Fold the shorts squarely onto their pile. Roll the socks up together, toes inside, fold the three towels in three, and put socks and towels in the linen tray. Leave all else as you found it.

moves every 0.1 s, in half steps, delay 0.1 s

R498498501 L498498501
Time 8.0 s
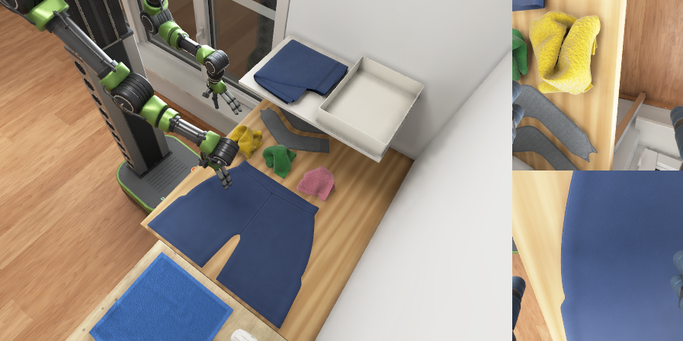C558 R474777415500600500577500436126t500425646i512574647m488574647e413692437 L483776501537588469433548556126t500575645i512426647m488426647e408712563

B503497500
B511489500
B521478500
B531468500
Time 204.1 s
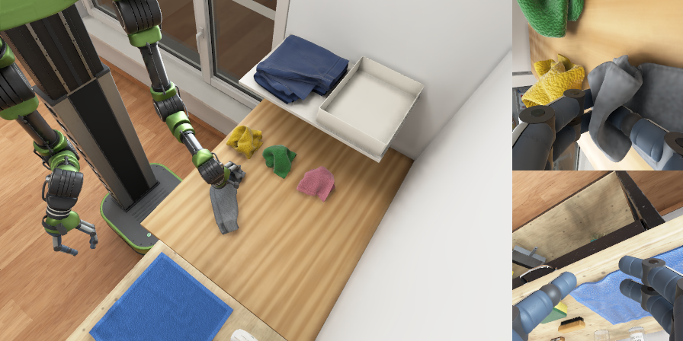C558 R381751331524591466586496551037t500473646i512527646m488527646e338748415 L494797432547551572472586457000t500514643i512497648m488497646e428747472

L489500485529502479500
L491500489523500485500
L494500494515500489500
hold
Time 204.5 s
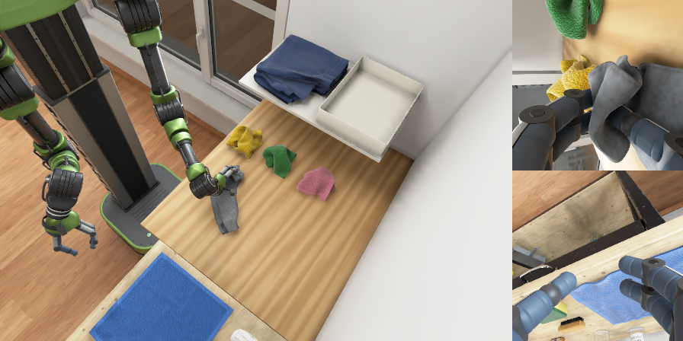C558 R381751331524591466586496551037t500473646i512527646m488527646e338748415 L492796430552532579482595473000t500514643i512497648m488497646e429745466

hold
hold
hold
L496500497498500501500
L493502492
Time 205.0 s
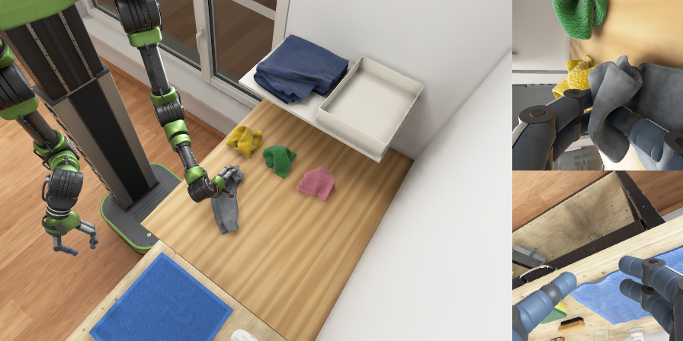C558 R381751331524591466586496551037t500473646i512527646m488527646e338748415 L492796429552530580484595475000t500514643i512497648m488497646e429745466

L488502486497500502500
L485504481497500502500
L485502481495500503500
L488502484
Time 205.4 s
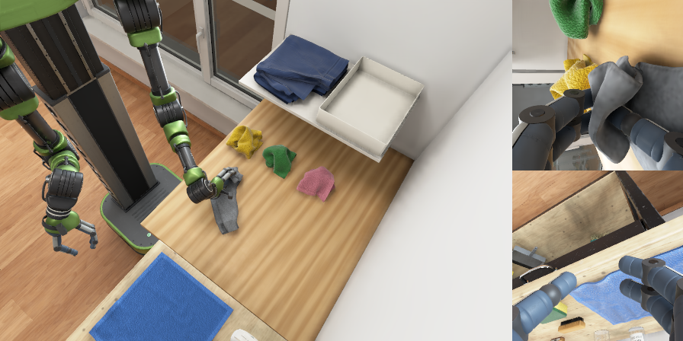C558 R381751331524591466586496551037t500473646i512527646m488527646e338748415 L490797427552532579483595473000t500514643i512497648m488497646e429745464

L492502491
hold
hold
hold
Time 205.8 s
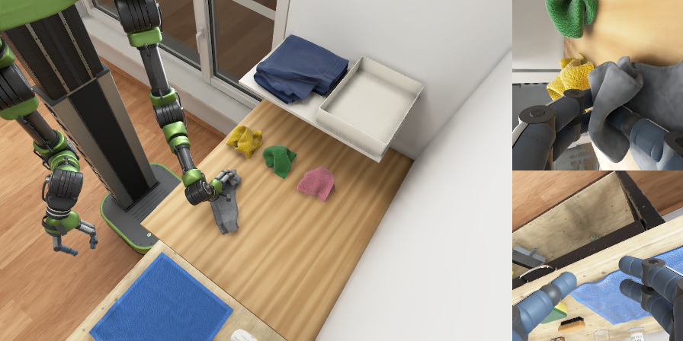C558 R381751331524591466586496551037t500473646i512527646m488527646e338748415 L489797425552534579482594472000t500514643i512497648m488497646e429744463

L498496501t500474486i500525484m500521487
Lt500485493i500511492m500509494
L499496503t500509501i500484499m500483500
Lt500526502i500465499m500465500
Lt500531503i500465500m500465501
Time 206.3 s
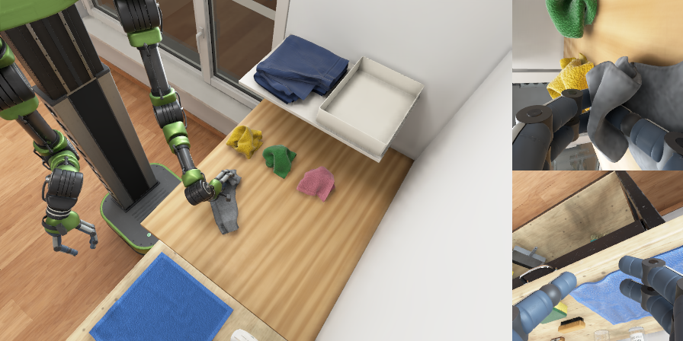C558 R381751331524591466586496551037t500473646i512527646m488527646e338748415 L489797425552534579482594472008t500515643i512492646m488490646e429744463

L498498501t500530501i500471500m500472500
L494500494498500501500t500523499i500487499m500488499
L488500486497500504500t500518498
L480496472494500506500t500516498
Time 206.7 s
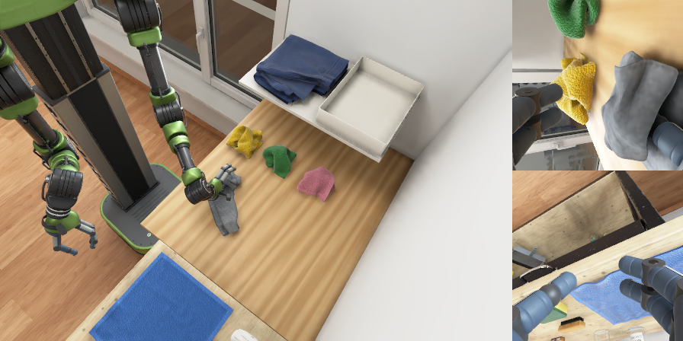C558 R380751331525591466586496551037t500473646i512527646m488527646e338748415 L489796424552535578482594470064t500540645i512459647m488459646e429744463

L473492465491500508500
L473484465480500513500
L476480470472500520500
L481474478464500525500t500508500
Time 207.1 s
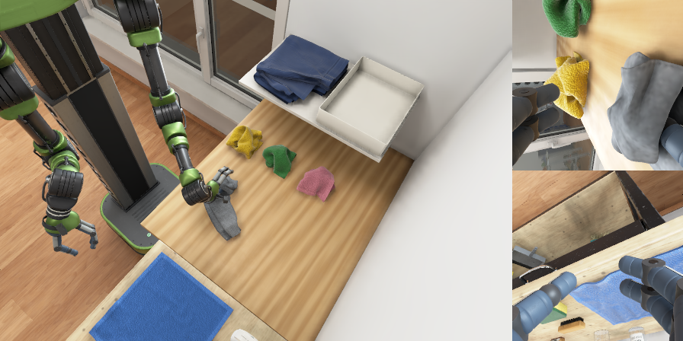C558 R381751331524591466586496551037t500473646i512527646m488527646e339748415 L485794419549544575476590463073t500549644i512459646m488459646e428744463

L487472485462500526500t500503500
L494474494460500527500t500496501
L499478503460500527500t500490501
L506482510460500527500t500489501
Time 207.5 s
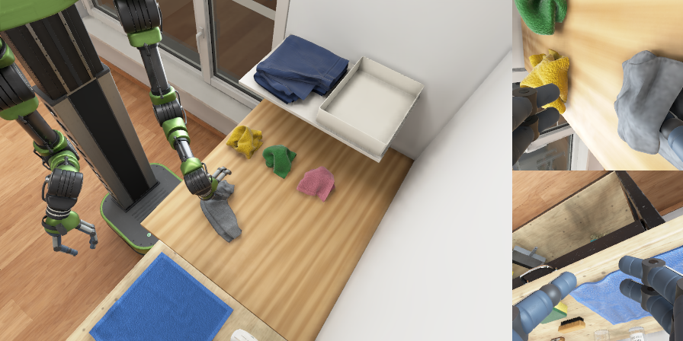C558 R380751331524591466586496551037t500473646i512527646m488527646e338748415 L483791416541566563464575445076t500552644i512459646m488459646e428746469

L510484517460500527500
L513486523460500527500
L514488524460500527500
L515488526462500526500
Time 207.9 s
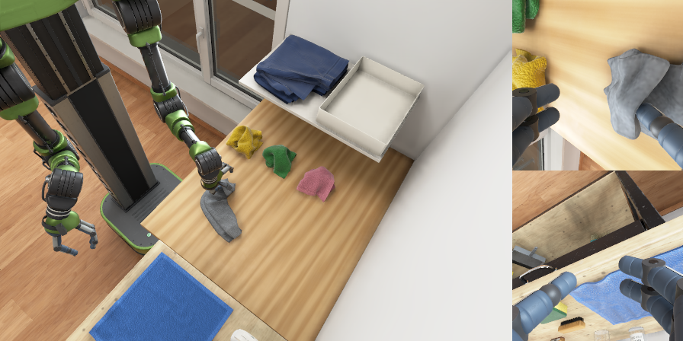C558 R381751331524591466586496551037t500473646i512527646m488527646e338748415 L484789418529584545454554429067t500543645i512459646m488459646e427748476

L515490526462500526500
L516492525462500526500
L516496525460500527500
L516498525460500527500
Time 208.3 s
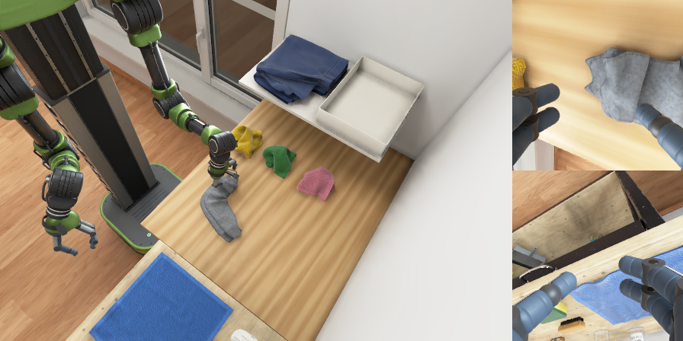C558 R381751331524591466586496551037t500473646i512527646m488527646e338748415 L487788421516596524447529420067t500543645i512459646m488459646e427748481

L516498528459500525500
L516500528459500525500
L516502528462500526500
L514504522467500523500
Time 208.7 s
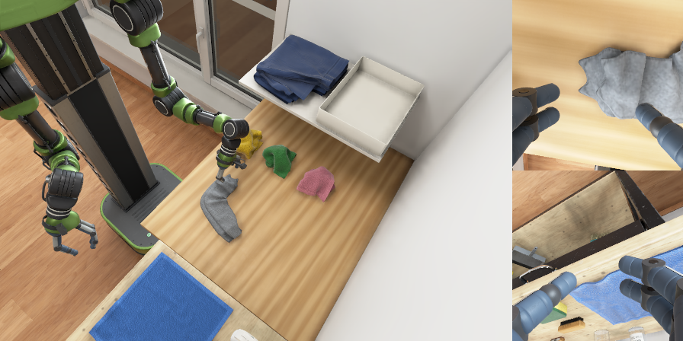C558 R381751331524591466586496551037t500473646i512527646m488527646e338748415 L489788425501600500445501417067t500543645i512459646m488459646e426749485

L512504518475500516500
L506502510484500509500
L501500506
hold
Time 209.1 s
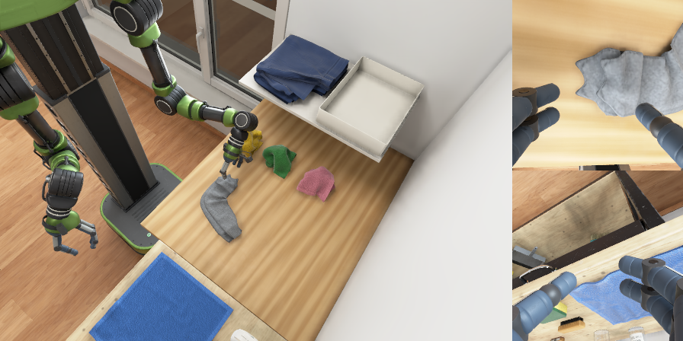C558 R381751331524591466586496551037t500473646i512527646m488527646e338748415 L491788427492599486446484418067t500543645i512459646m488459646e427749486

hold
hold
L502506503497500502500t500491500i500508500m500509500
L505514509494500506500t500488500i500512500m500512500
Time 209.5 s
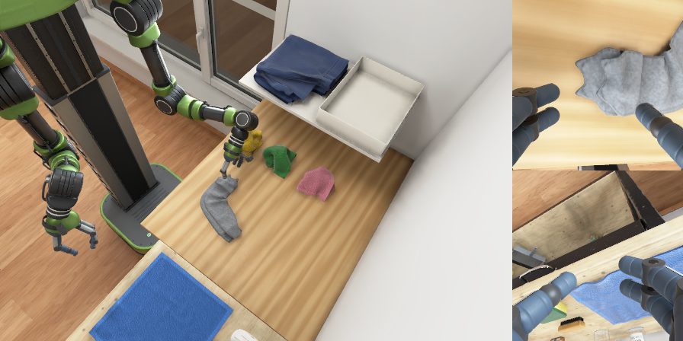C558 R381751331524591466586496551037t500473646i512527646m488527646e338748415 L491789428491599485446483418065t500541645i512460646m488460646e427749486

L510524513491502508500t500499500i500501500m500501500
L513532515485504511500t500491498i500507499m500507499
L514538517480504513500t500497500i500503500m500503500
L513542515475504516500t500491499i500507500m500507500
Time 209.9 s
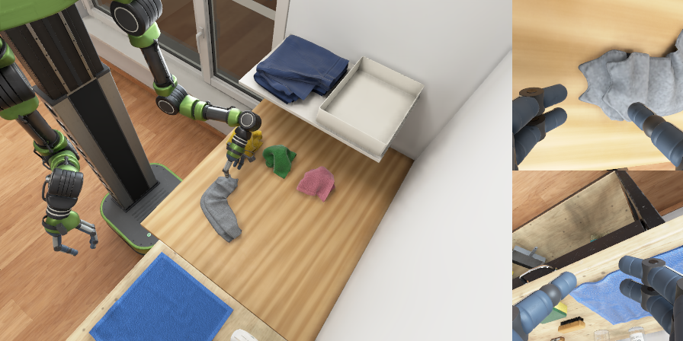C558 R381751331524591466586496551037t500473646i512527646m488527646e338748415 L493794430485596478446474420047t500532644i512468646m488468646e430748486

L509540511472504520500t500481495i500515497m500515497
L503534505469502522500t500497500i500503500m500503500
L498526501472500520500t500504502i500499501m500498501
L497516499477500515500t500510503i500494502
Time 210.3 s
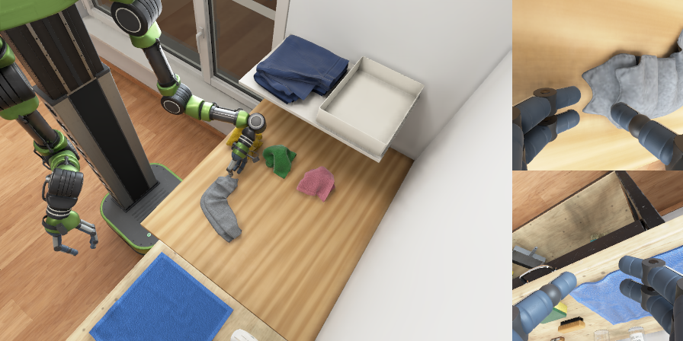C558 R381751331524591466586496551037t500473646i512527646m488527646e338748415 L494800430474589463449454427033t500524644i512475646m488475646e434747486

L497508499485500511500m500496501
hold
hold
hold
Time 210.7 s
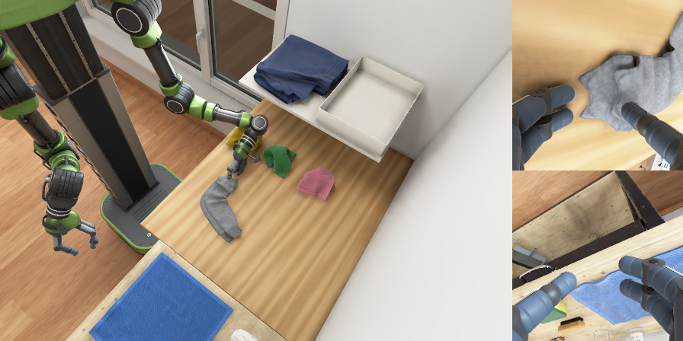C558 R381751331524591466586496551037t500473646i512527646m488527646e338748415 L493801430470585457451447431042t500530645i512471647m488471647e436747486

hold
L497500499503500496500t500503500i500497500m500497500
L495500498508500493500
L493502495515500489500
L492502493518500488500m500499500
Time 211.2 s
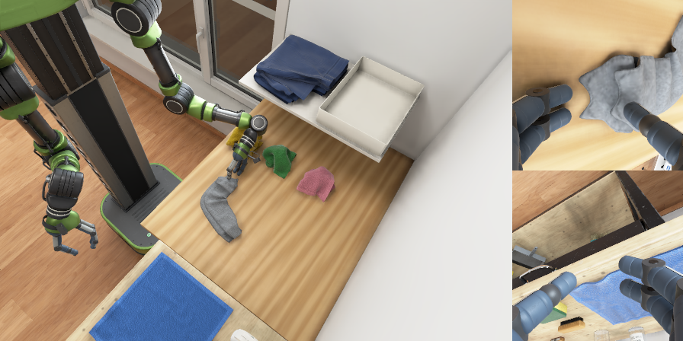C558 R381751331524591466586496551037t500473646i512527646m488527646e338748415 L493801430473588462449453428047t500533645i512469647m488468647e435747486

L491504491521500484500
L491504491521500484500
L491504491521500484500
L491504491521500484500
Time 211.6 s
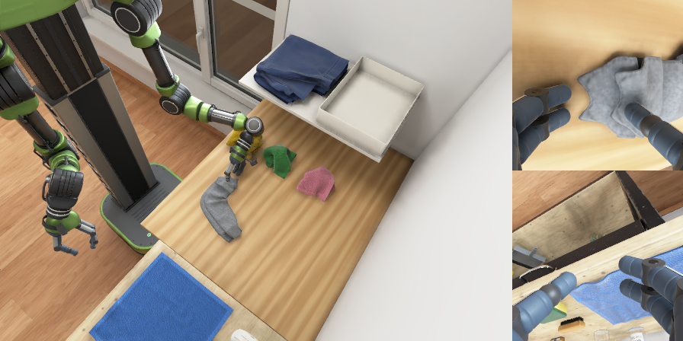C558 R381751331524591466586496551037t500473646i512527646m488527646e338748415 L492802428480594471446465424047t500533645i512469647m488468647e431748486

L489504492522500483500
L489504492522500483500
L491504491521500484500
L491504491521500484500
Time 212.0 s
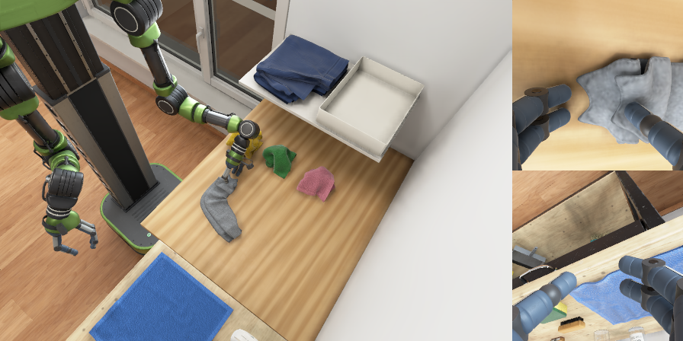C558 R381751331524591466586496551037t500473646i512527646m488527646e338748415 L491803427490598485443483420047t500533645i512469647m488468647e428748485

L492504493518500488500
L493502495515500489500
hold
Lt500501501
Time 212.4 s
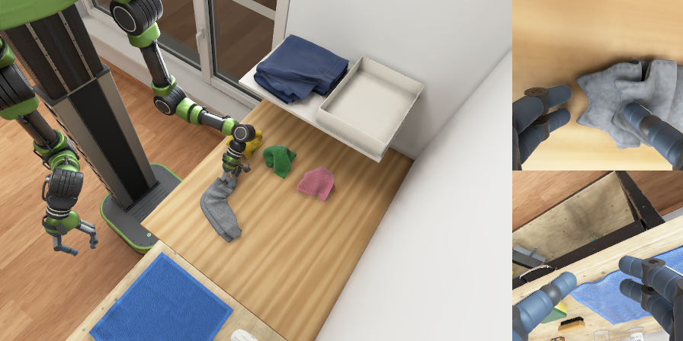C558 R381751331524591466586496551037t500473646i512527646m488527646e338748415 L490803426495600493442492419046t500532645i512469647m488469647e426749485

L498504501
hold
Lt500502501
hold
L497504499498500501500t500492500i500509500m500508500
L497504499495500503500t500497500i500503500m500503500
L496504497492500507500t500486497i500511498m500510498
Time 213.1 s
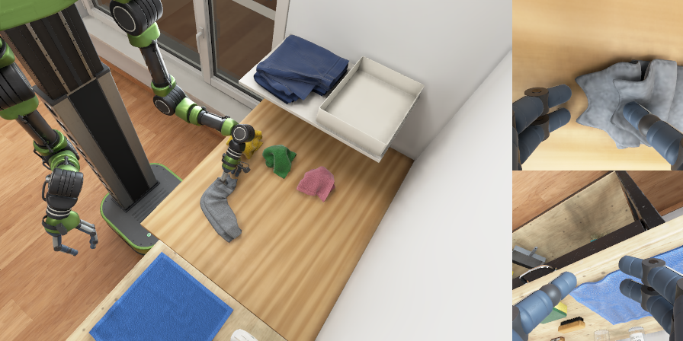C558 R381751331524591466586496551037t500473646i512527646m488527646e339748415 L490803426495600492442491419041t500529646i512472647m488471647e426749485

L495504498492500507500t500495500i500505500m500505500
L496502497i500505500
L496502497495500503500t500499501i500502501m500503501
L494502497495500503500t500492498i500506499m500506499
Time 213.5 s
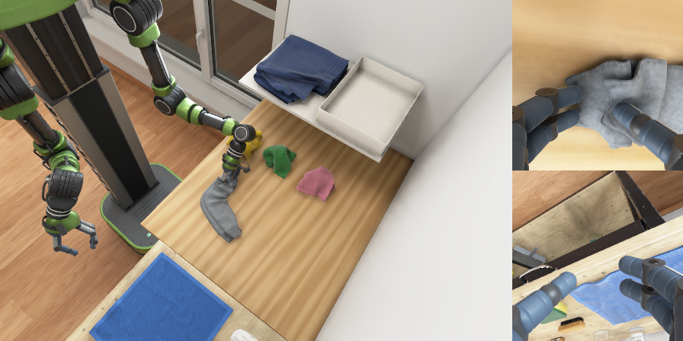C558 R381751331524591466586496551037t500473646i512527646m488527646e338748415 L489803425492599488443486419028t500523645i512478646m488477646e427749485

L494502497495500503500t500481493i500515495m500515495
L495502496496500505500t500497499i500504499m500503499
Lt500506502i500496501m500497501
Lt500513505
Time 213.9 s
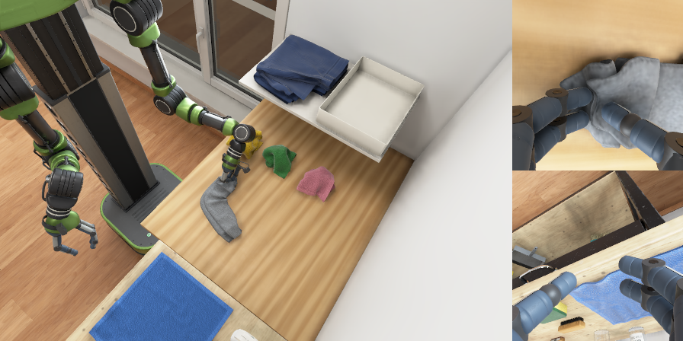C558 R381751331524591466586496551037t500473646i512527646m488527646e338748415 L488804424490598486443483420009t500512642i512487644m488486644e427749485

Lt500511504
Lt500508503
Lm500498501
Li500497501m500498501
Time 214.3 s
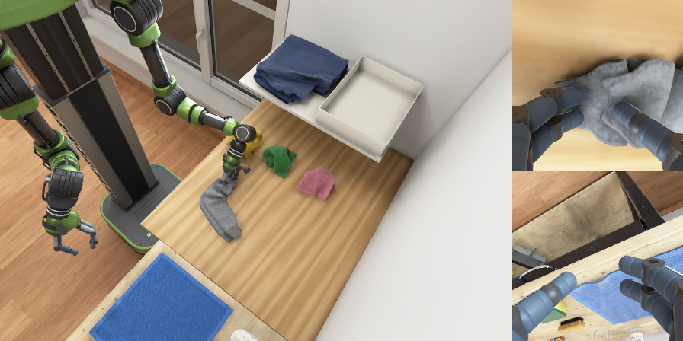C558 R381751331524591466586496551037t500473646i512527646m488527646e338748415 L489804424490598485443482420026t500524646i512481646m488481646e427749485

Lt500502501m500498501
Lt500501500
Lt500499500m500498501
Lt500498500i500498501m500499501
L498502501498500501500t500493499i500504500m500504500
L499502503493500504500t500492499m500505500
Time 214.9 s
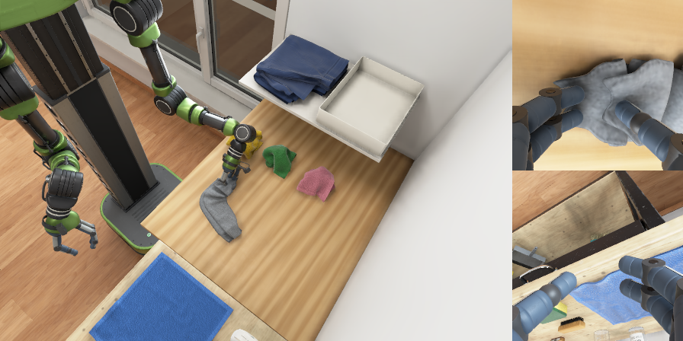C558 R381751331524591466586496551037t500473646i512527646m488527646e338748415 L489803424490598485443482420026t500523647i512480646m488480647e427749485

L498504501490500506500i500505500
L497502499490500506500t500494498i500503499m500503499
L494502497491500505500t500487495i500509497m500509497
L493500495t500495498i500502499m500502499
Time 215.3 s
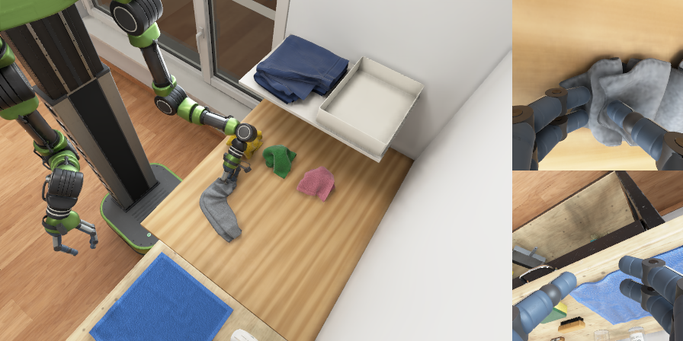C558 R381751331524591466586496551037t500473646i512527646m488527646e338748415 L488804424487597480444476421011t500514644i512486645m488486646e428749485

Lt500492497i500505498m500506498
L496498497498500501500t500506503i500496502m500496502
hold
hold
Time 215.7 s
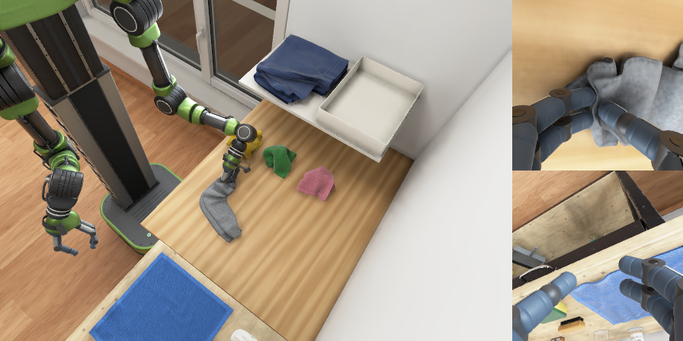C558 R381751331524591466586496551037t500473646i512527646m488527646e338748415 L488804423486597479444474421009t500513645i512487646m488488646e427749485

Lt500504501
hold
Lm500497501
Lt500499500i500498501
Lt500499500
L498500501503500498500t500495500i500503501m500503501
L497498499510500494500t500495500
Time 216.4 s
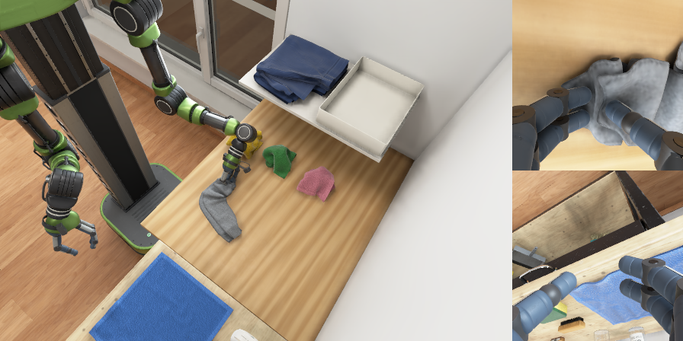C558 R381751331524591466586496551037t500473646i512527646m488527646e338748415 L488804423486597479444475421012t500515646i512486646m488487646e427748485

L496496497516500488500t500495500i500504500m500504500
L495496496521500484500t500495500i500505500m500506500
L495494496524500482500t500495500i500505500m500506500
L495494496524500482500t500494500i500505500
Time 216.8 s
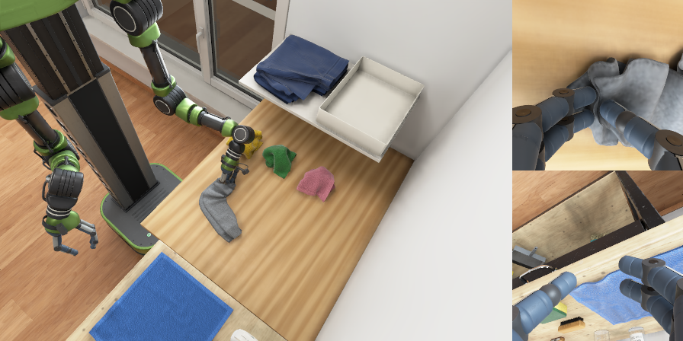C558 R381751331524591466586496551037t500473646i512527646m488527646e338748415 L487803423493599490443488419001t500510646i512491647m488492647e426749485

L496494497522500483500t500494500i500506500m500506500
L496496497t500493499i500506499m500507499
Lt500498499i500507499
Lt500489495i500508497m500510496
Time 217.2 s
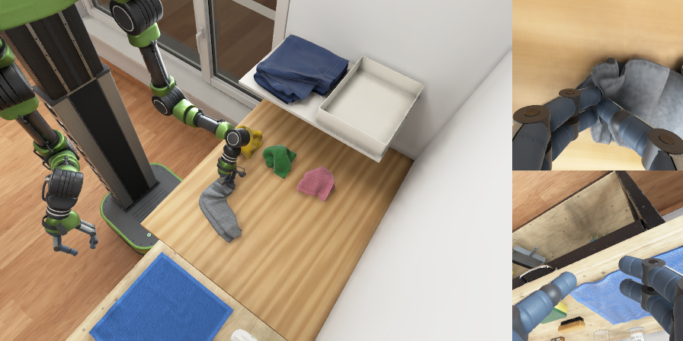C558 R381751331524591466586496551037t500473646i512527646m488527646e338748415 L487803422500600500442500418000t500508647i512495648m488494649e425749485

Lt500477487i500516491m500519490
Lt500467479i500523486m500526485
Lt500466477i500524485m500527483
Lt500467478m500527484
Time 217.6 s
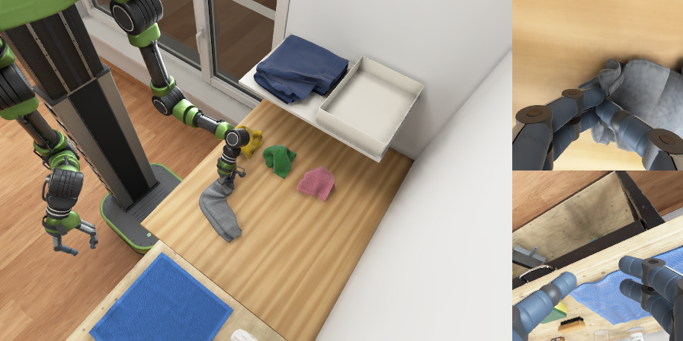C558 R381751331524591466586496551037t500473646i512527646m488527646e338748415 L487803422500600500442500418000t500507646i512497646m488495648e425749485

Li500523486
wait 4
L499494503
L500488504498500501500
L504478507495500503500
L505472509492500507500
L508470514491500508500
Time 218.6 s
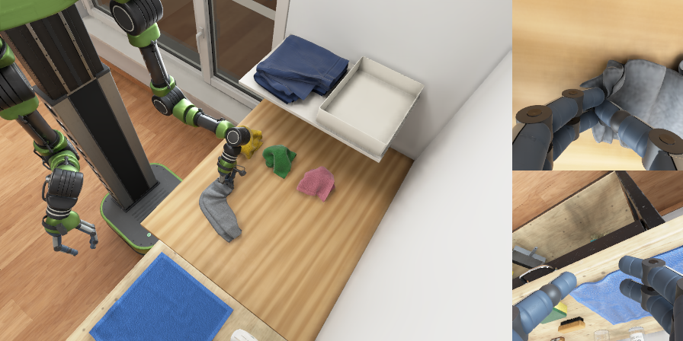C558 R381751331524591466586496551037t500473646i512527646m488527646e338748415 L488800423499600498442497418000t500507646i512497646m488495648e425749485

L509470516491500508500
L512472518491500508500
L516474521491500508500
L517478522491500508500
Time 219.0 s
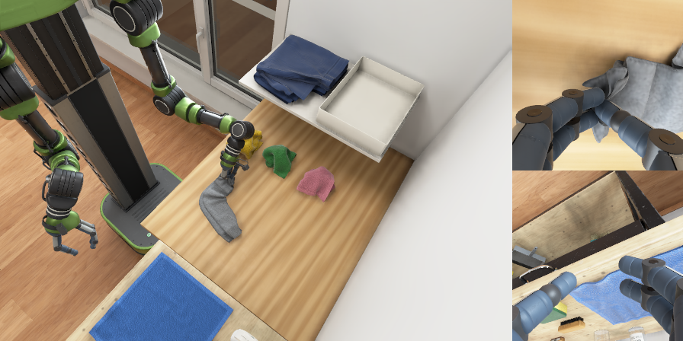C558 R381751331524591466586496551037t500473646i512527646m488527646e338748415 L489795426494600492442490419000t500506646i512497646m488495648e427749485

L516480525490500506500
L517484527490500506500
L517486527490500506500
L515488523492500507500
